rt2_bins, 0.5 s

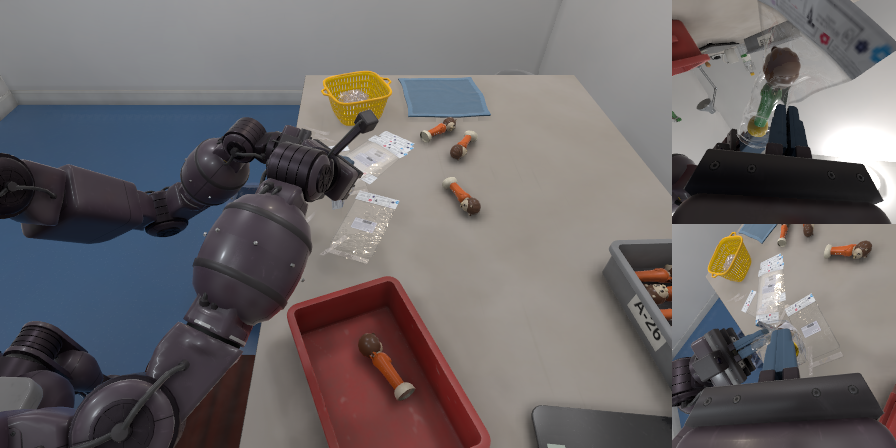R 843 312 208, 33 77 -55, 78 -55 -29, 0. L 815 373 166, 95 -28 -15, 31 84 44, 2. Camera 856 -270 655, -3 71 -71, 100 3 -2

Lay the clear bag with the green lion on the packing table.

0 128 119 143 128 128 128 248 128 128 128 128 128 128 255
